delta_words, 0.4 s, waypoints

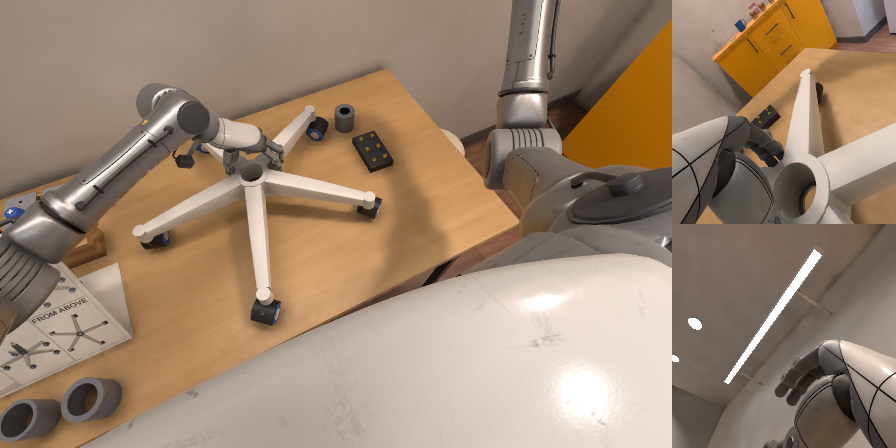R 92 177 568, -90 0 -44, -8 -99 15, 46, tips 14 20 134, 26 82 135, 7 82 135, -11 44 71. L -186 608 463, -2 100 4, -96 0 -29, 87, tips 10 2 134, 25 -101 135, 8 -101 135, -11 -43 71. Base. Camera 732, 0 88 47, 100 0 0

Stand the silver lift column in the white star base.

R right 0 close 1t500500500i500499500m500500500r500500500 L right 1 up 14 near 1 close 1t500500500i500499500m499501500r500500500
